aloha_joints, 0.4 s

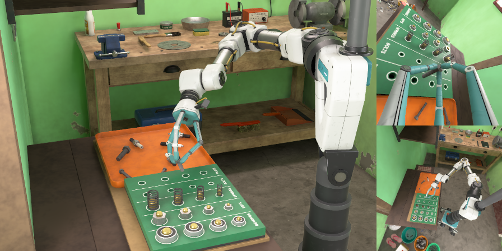R joints 82 61 -97 134 88 -25 54, 469 25 122, 14 84 -52, 95 3 30, 10, tips 0 -12 198, 10 5 199, -10 6 199. Torso joints 359. Base. Camera 401 1334 825, 3 -91 -41, -100 -3 -1
[1.428, 1.070, -1.688, 2.344, 1.543, -0.433, 0.941, 0.06, 0.000, -0.012, 0.198, 0.010, 0.005, 0.199, -0.010, 0.006, 0.199, 0.359, 0.000, 0.000, 0.000]

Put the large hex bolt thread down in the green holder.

[1.029, 1.006, -1.361, 2.204, 2.055, -0.273, 0.173, 0.00, 0.000, -0.003, 0.195, -0.002, -0.001, 0.194, 0.002, -0.003, 0.193, 0.359, 0.000, 0.000, 0.000]
